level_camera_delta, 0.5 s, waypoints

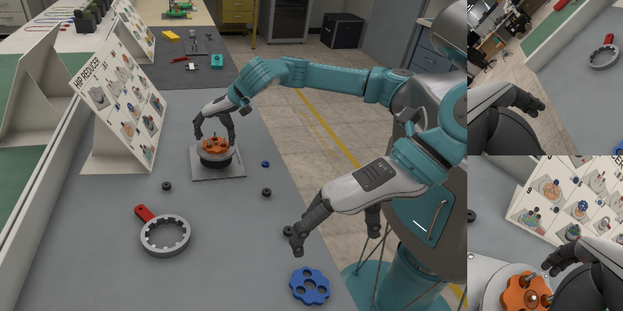R -36 481 748, 1 100 2, -94 0 34, 81, tips 15 -1 124, 24 95 125, 6 96 126. L 155 349 294, -1 100 0, 98 1 20, 96, tips 15 12 123, 21 -106 124, 4 -106 125. Base. Camera 1409, 2 58 81, 100 -3 0

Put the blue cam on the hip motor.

R500454500500500500499t500499500i500500500m500498500 L500500500
